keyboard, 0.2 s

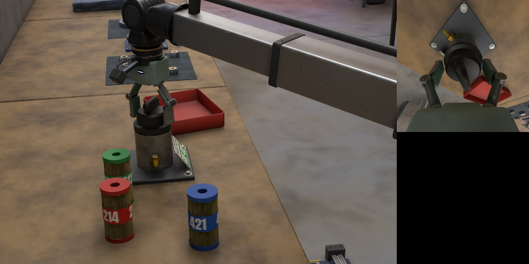R -117 525 1297, 0 100 0, -82 0 57, 79. Base. Camera 646, -1 40 92, 100 3 0

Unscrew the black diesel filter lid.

> e1 x40
